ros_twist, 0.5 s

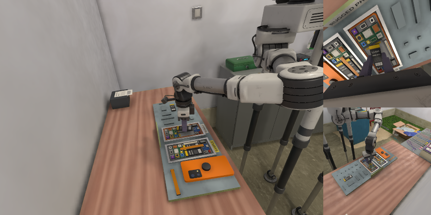R 622 45 51, 0 0 -100, -26 -96 0, 27. Base. Camera 750 642 544, -5 -85 -53, -99 12 -11

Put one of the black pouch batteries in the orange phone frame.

twist: {linear: {x: -0.008, y: 0.023, z: -0.012}, angular: {x: 0.00, y: 0.00, z: 0.38}}
gripper: {position: 0.024}
cmd_vel: {linear: {x: 0.000, y: 0.000}, angular: {z: 0.000}}
